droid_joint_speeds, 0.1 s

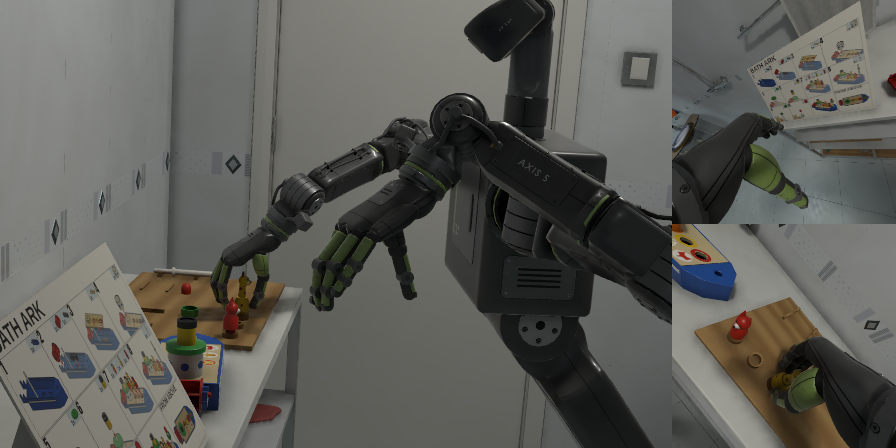R joints 81 81 -100 123 50 -47 49, 426 -317 45, 0 0 -100, 99 16 0, 32, tips 16 26 124, 21 74 126, 4 73 126, -12 78 122, -28 80 109. L joints 96 104 -60 138 86 -93 52, 295 401 268, 0 0 -100, -94 -35 0, 96, tips 15 12 123, 21 -106 124, 4 -106 125, -13 -107 122, -28 -104 102. Torso joints 414. Base. Camera 456 1646 613, -10 -97 -21, -99 8 6

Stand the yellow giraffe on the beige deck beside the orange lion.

[0.00, 0.00, 0.00, 0.00, 0.00, 0.00, 0.00, 0.75, 0.000, 0.000, 0.000, 0.000, -0.021, -0.006, 0.000, -0.011, -0.004, 0.000, 0.000, 0.000, 0.000, 0.000, 0.000, 0.00, 0.00, 0.00, 0.00, 0.00, 0.00, 0.00, 0.00, 0.000, 0.000, 0.000, 0.000, 0.000, 0.000, 0.000, 0.000, 0.000, 0.000, 0.000, 0.000, 0.000, 0.000, 0.000, 0.000, 0.000, 0.000, 0.00]
